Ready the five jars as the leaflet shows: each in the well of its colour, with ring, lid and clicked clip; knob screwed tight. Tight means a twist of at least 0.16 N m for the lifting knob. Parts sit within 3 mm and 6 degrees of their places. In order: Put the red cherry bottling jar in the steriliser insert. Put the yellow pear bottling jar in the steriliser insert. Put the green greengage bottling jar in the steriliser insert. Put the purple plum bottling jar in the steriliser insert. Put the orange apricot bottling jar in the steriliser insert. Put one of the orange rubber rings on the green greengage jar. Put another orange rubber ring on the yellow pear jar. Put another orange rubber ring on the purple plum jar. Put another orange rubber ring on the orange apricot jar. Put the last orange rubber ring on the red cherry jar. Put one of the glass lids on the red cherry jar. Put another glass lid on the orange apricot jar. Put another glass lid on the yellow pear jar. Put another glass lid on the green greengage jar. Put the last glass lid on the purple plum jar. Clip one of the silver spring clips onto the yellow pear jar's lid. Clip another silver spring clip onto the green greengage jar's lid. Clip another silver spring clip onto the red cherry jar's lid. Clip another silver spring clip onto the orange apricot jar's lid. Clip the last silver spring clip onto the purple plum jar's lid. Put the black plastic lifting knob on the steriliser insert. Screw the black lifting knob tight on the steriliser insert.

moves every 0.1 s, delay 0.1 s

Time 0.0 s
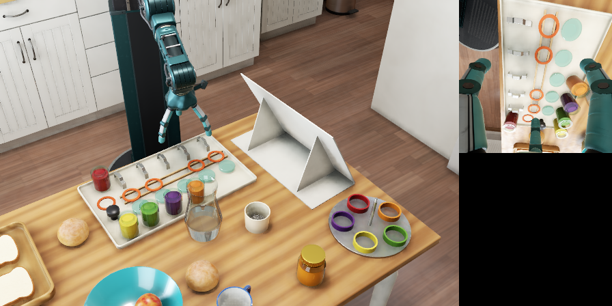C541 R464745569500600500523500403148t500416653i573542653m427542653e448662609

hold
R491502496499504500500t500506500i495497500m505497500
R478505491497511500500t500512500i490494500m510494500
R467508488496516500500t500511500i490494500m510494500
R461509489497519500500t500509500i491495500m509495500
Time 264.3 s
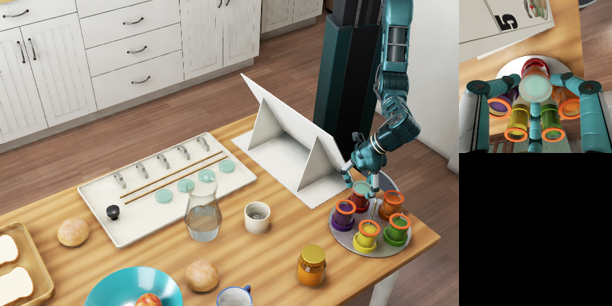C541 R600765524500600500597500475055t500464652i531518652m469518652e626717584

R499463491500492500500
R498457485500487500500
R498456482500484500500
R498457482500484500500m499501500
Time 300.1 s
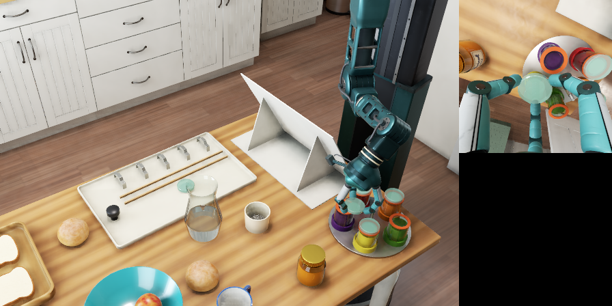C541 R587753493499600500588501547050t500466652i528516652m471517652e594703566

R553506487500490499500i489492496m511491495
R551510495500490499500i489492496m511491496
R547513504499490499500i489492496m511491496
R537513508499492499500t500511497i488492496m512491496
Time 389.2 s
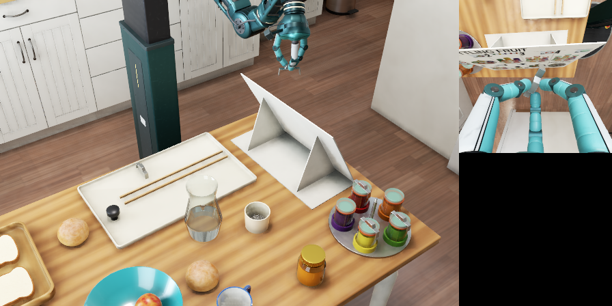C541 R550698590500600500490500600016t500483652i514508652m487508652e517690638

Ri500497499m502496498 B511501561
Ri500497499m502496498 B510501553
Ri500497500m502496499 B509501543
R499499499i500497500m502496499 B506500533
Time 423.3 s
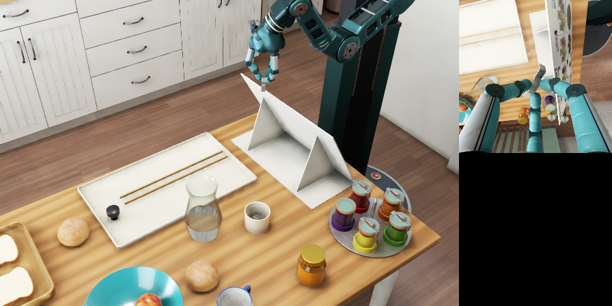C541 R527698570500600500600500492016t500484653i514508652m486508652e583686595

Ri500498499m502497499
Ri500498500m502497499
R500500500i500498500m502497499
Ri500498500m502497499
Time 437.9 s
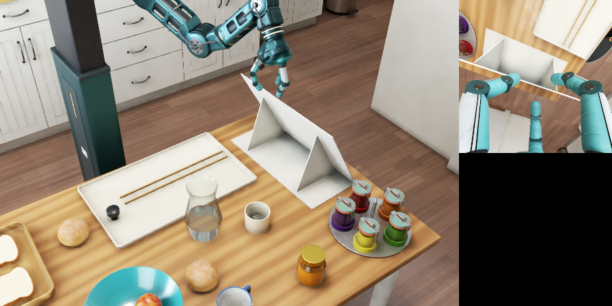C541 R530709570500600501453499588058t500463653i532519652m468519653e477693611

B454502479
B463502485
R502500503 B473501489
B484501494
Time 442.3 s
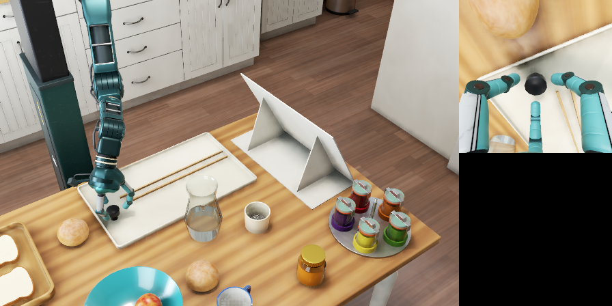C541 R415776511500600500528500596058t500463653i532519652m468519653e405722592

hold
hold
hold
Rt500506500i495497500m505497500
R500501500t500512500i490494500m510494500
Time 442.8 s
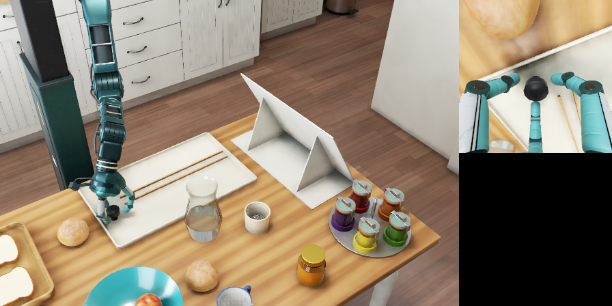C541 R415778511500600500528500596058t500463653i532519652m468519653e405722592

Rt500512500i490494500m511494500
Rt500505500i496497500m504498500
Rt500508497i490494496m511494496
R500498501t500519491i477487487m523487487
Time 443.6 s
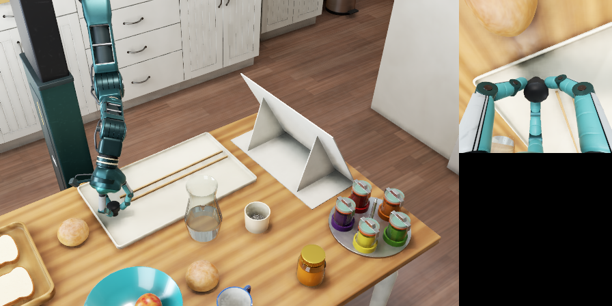C541 R415776512500600500528500596033t500476651i522513651m479512652e405723593

R523468532500487500500
R525468534501487500500
R526468534501486500500
R526468534501486500500
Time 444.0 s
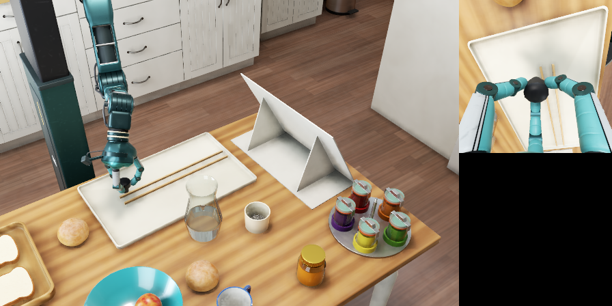C541 R423762523500600499512501599033t500476651i522513651m479512652e406726601

R525469533501487500500
R523471531501488500500
R518477525501490500500
R513483517501492500500
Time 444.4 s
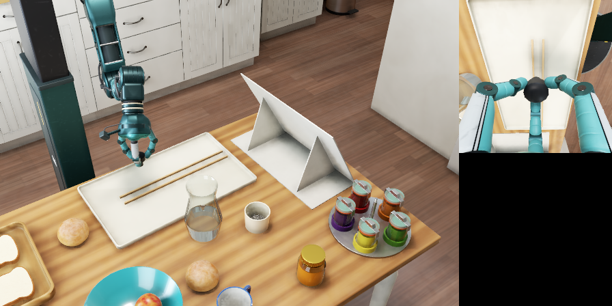C541 R435747539500600499491501600033t500476651i522513651m479512652e409728606

R507491508
R503497502
R501500500501500500500
R500500500
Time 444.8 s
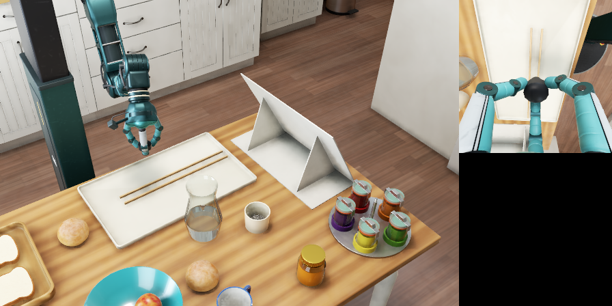C541 R438743544500600499484501599033t500476651i522513651m479512652e411727606

hold
R500496500e500496500
R500490500e500491500
R500484500e500484500
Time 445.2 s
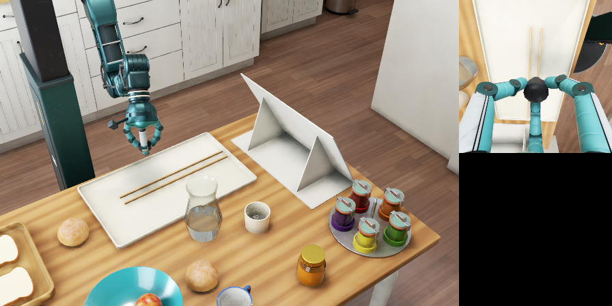C541 R438742544500600500484500599033t500476651i522513651m479512652e411727606

R500479500e500480499
R500474500e501477497
R500474500e501477497
R500476500e501478498
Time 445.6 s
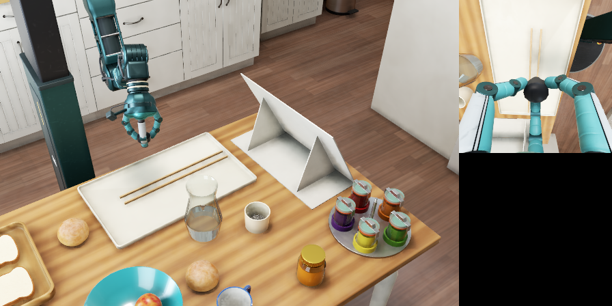C541 R438734544500600500484500599033t500476651i522513651m479512652e411719605

R500480501e500479500
R500480501e500480501
R500480500e500479500
R500479500e500479500
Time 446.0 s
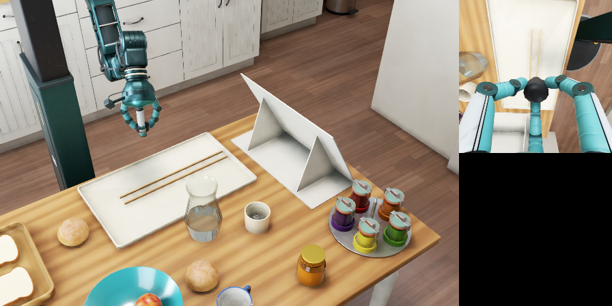C541 R438724544500600500484500599033t500476651i522513651m479512652e411710605

R500479500e500479500
R500480500e500479500
R500480500e500479500
R499479500e500479500
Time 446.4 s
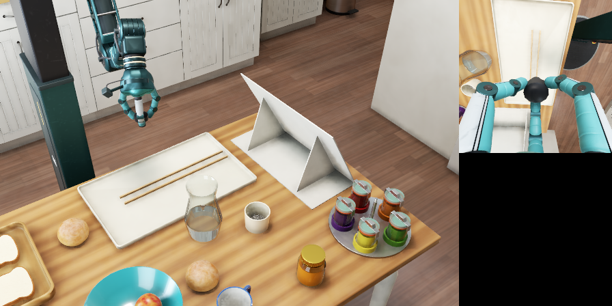C541 R438715544500600500484500599033t500476651i522513651m479512652e411701605

R499479501e500479500
R500480500e500480501
R500485500e499481503
R500491500e498486503
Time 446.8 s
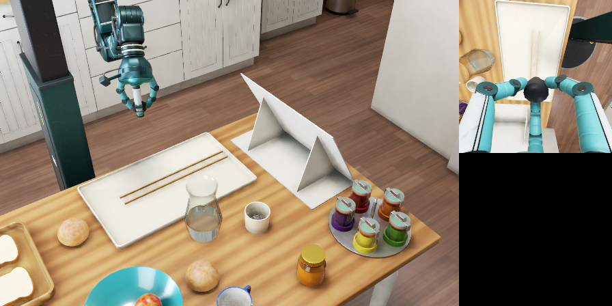C541 R438707544500600500484500599033t500476651i522513651m479512652e411692605

hold
hold
hold
hold
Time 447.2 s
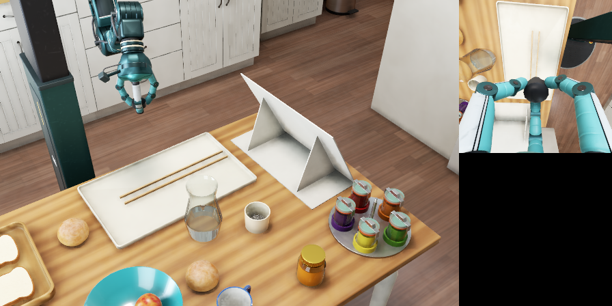C541 R438704544500600500484500599033t500476651i522513651m479512652e411689606

hold
B502500500
B507500502
B515500504
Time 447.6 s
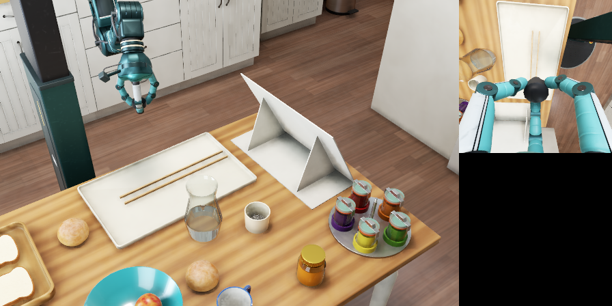C541 R438704544500600500484500599033t500476651i522513651m479512652e411689606

B524500507
B533500509
B540500511
B547501513
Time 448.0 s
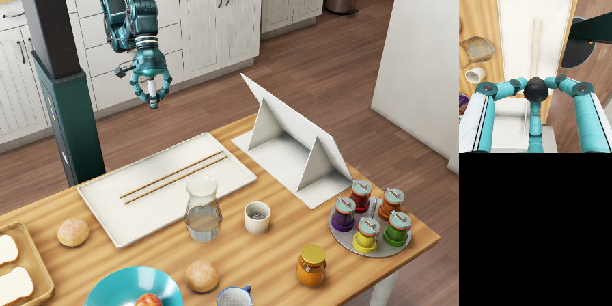C541 R447704549500600500482500598033t500476651i522513651m479512652e419689611

B553501515
B559501515
B564501516
B568501519
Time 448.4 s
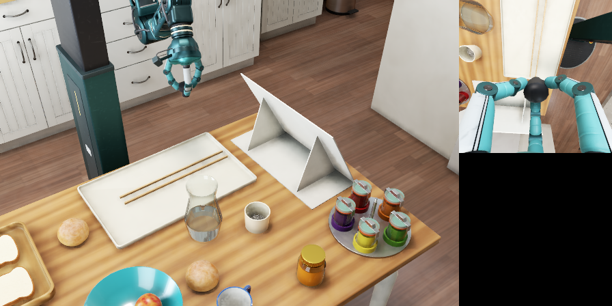C541 R472704567500600500477500597033t500476651i522513651m479512652e438689625

B570501520
B571501520
B572501520
B572501520
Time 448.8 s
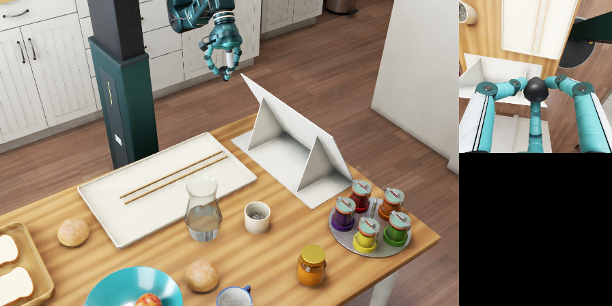C541 R498704586499600500472500596033t500476651i522513651m479512652e463689644

Rt500526486m534482476 B570501520
R500500501m534482476 B566501519
Rm534482476 B562501518
Rm534482476 B558501516
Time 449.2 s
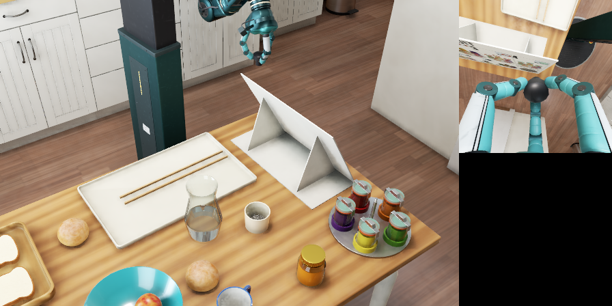C541 R528704612499600500466500594033t500476651i522513651m479512651e486689666

Rm534482476 B553501514
Rm534482476 B546501512
Rm534482476 B538501510
Rm534482476 B530500508
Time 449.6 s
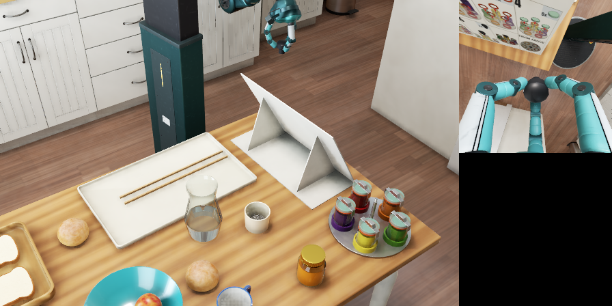C541 R546704630499600500462500592033t500476651i522513651m479512651e504689683

R498499498m534482476 B522500505
Rm534482476 B513500504
Rm534482476 B506500502
Rm534482476 B503500498
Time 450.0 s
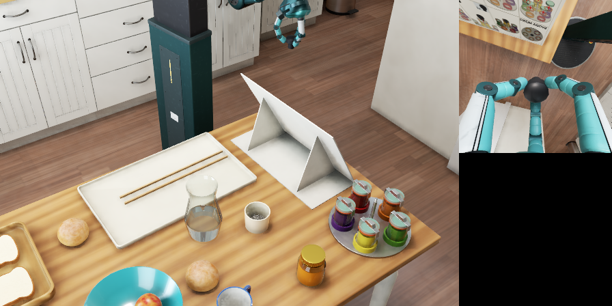C541 R553704637499600500461500592033t500476651i522513651m479512651e511689690

Rm534482476 B504500493
Ri466481477m534482476 B508500488
Ri466481477m534482476 B513500483
Ri466481477m534482476 B517500478
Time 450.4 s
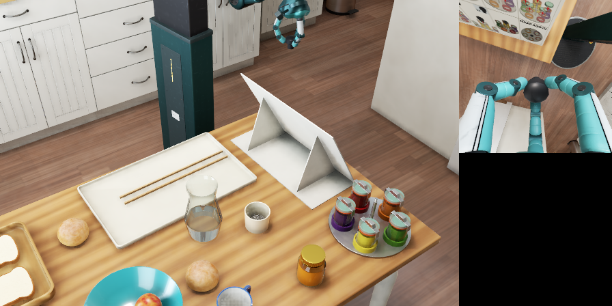C541 R552704636500600500463500593033t500476651i522513651m479512651e512689691

Ri466481477m534482476 B520500473
R500500500i466481477m534482476 B523500468
Ri466481477m534482476 B526499463
Ri466481477m534482476 B530499458
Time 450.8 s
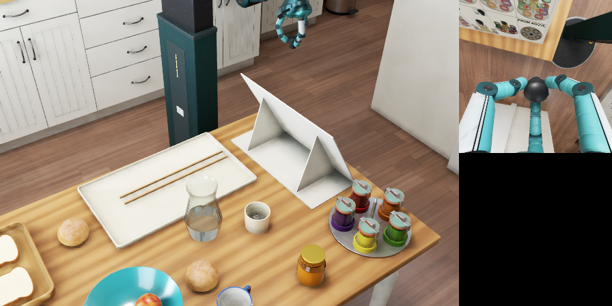C541 R554704637500600500470500596033t500476651i522513651m479512651e518689694

Ri466481477m534482476 B533499456
Ri466481477m534482476 B536499452
Ri466481477m534482476 B539498447
Ri466481477m534482476 B542498442
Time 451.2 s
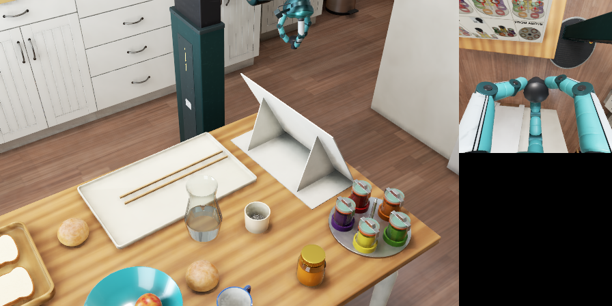C541 R555704636500600500484500599033t500476651i522513651m479512651e527689698

Ri466481477m534482476 B545497439
Ri466481477m534482476 B547497436
Ri466481477m534482476 B550497433
Ri466481477m534482476 B553497431
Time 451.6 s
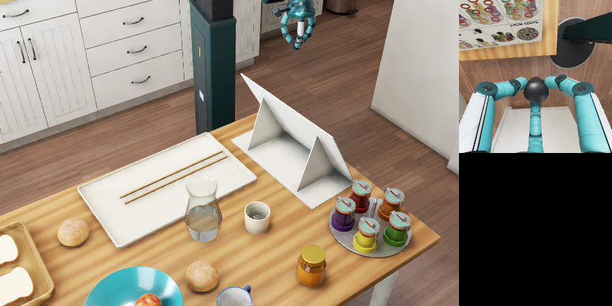C541 R557704635500600500502500600033t500476651i522513651m479512651e540689701

Ri466481477m534482476 B555496427
Ri466481477m534482476 B556496424
R500500499i466481477m534482476 B558495422
Ri466481477m534482476 B560495421
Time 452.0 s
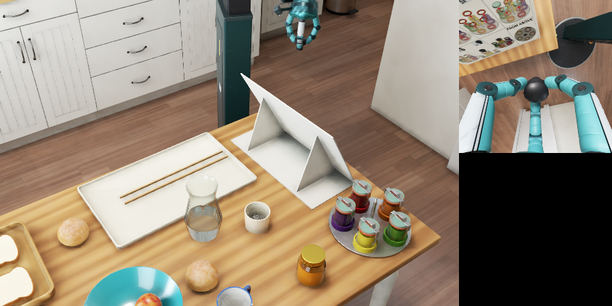C541 R560704634500600500521500598033t500476651i522513651m479512651e557689702

Ri466481477m534482476 B562495419
Ri466481477m535482476 B563495418
Ri466481477m535482476 B564495416
Ri466481477m535482476 B565494415
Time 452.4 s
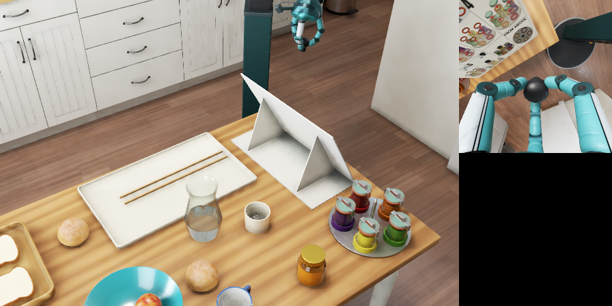C541 R562704632500600500544500590033t500476651i522513651m479512651e576689698

Ri466481477m535482476 B565494414
Ri466481477m535482476 B566494414
Ri466481477m535482476 B566494414
Ri466481477m535482476 B566494413
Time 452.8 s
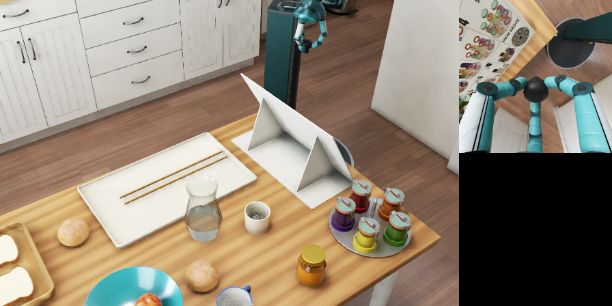C541 R564704629500600500568500573033t500476651i522513651m479512651e594689690

Ri466481477m535482476 B566494413
Ri466481477m535482476 B566494414
Ri466481477m535482476 B566494414
Ri466481477m535482476 B565494415
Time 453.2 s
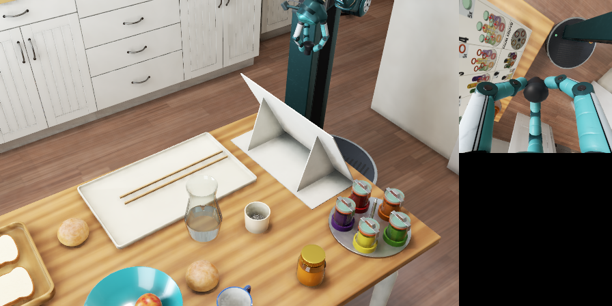C541 R565704626500600500583500556033t500476651i522513651m479512651e610689676

Ri466481477m535482476 B564494416
Ri466481477m535482476 B562494418
Ri466481477m535482476 B561494420
Ri466481477m535482476 B560495423
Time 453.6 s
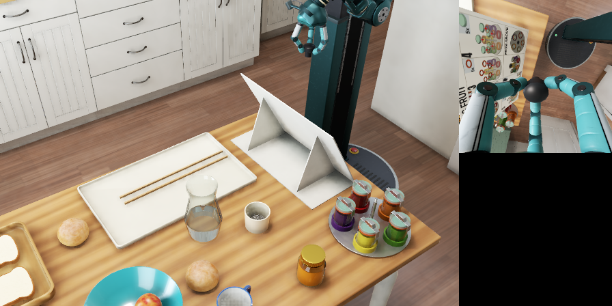C541 R565704622500600500596500529033t500476651i522513651m479512651e622689660

Ri466481477m535482476 B559495426
Ri466481477m535482476 B557495427
Ri466481477m535482476 B555495430
Ri466481477m535482476 B552496435
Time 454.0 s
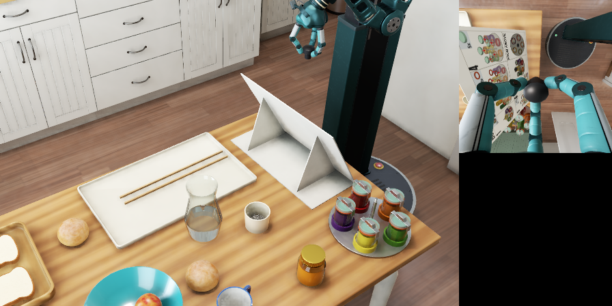C541 R564704619500600500600500506033t500476651i522513651m479512651e628689642

Ri466481477m535482476 B550496438
Ri466481477m535483476 B548497441
Ri466481477m535483476 B545497445
Ri466481477m535483476 B542497448
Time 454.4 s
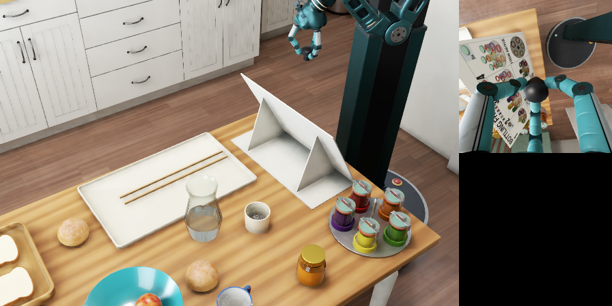C541 R563704617500600500599500486033t500476651i522513651m479512651e630689626

Ri466481477m535482476 B540498452
Ri466481477m535482476 B537498457
R500500500i466481477m535482476 B533498460
Ri466481477m535483476 B530499464
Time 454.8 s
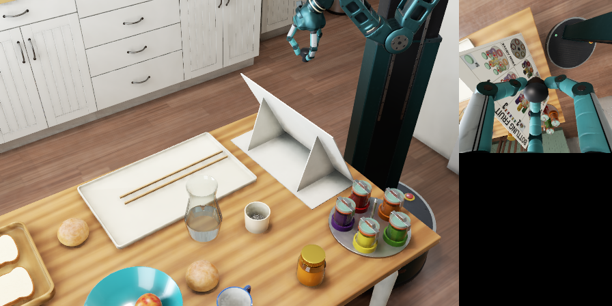C541 R562704615500600500596500471033t500476651i522513651m479512651e630689614

Ri466481477m535483476 B527499471
Ri466481477m535482476 B524499474
Ri466481477m535482476 B521500477
Ri466481477m535482476 B518500481
